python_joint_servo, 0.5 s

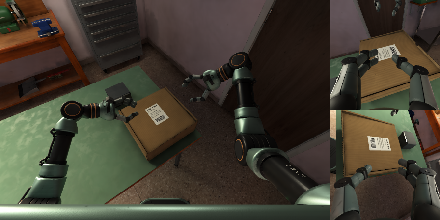R joints 37 6 73 56 -105 -21, 595 -112 220, 0 74 -67, 81 39 43, 59, tips 0 -39 145, 12 37 147, -12 38 147. L joints 3 21 104 78 -73 17, 515 141 195, 36 -83 -42, -93 -32 -17, 30, tips 0 24 146, 12 -23 147, -12 -23 147. Torso joints 761. Base. Head 0 54. Camera 127 0 733, 58 0 -81, 0 -100 0
right.servo_j([0.649, 0.112, 1.282, 0.973, -1.832, -0.372])
right.gripper.move(0.059)
right.move_thumb(0.000, -0.039, 0.145)
right.move_index(0.012, 0.037, 0.147)
right.move_middle(-0.012, 0.038, 0.147)
left.servo_j([0.060, 0.364, 1.811, 1.369, -1.271, 0.298])
left.gripper.move(0.030)
left.move_thumb(0.000, 0.024, 0.146)
left.move_index(0.012, -0.023, 0.147)
left.move_middle(-0.012, -0.023, 0.147)
torso.move(0.761)
base.move(0.000, 0.000, 0.000)
head.move(0.001, 0.949)

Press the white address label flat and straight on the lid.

right.servo_j([0.649, 0.112, 1.282, 0.972, -1.831, -0.372])
right.gripper.move(0.060)
right.move_index(0.012, 0.038, 0.147)
left.servo_j([-0.066, 0.549, 1.990, 1.400, -1.139, 0.418])
left.gripper.move(0.050)
left.move_thumb(0.000, 0.036, 0.146)
left.move_index(0.012, -0.036, 0.147)
left.move_middle(-0.012, -0.036, 0.147)
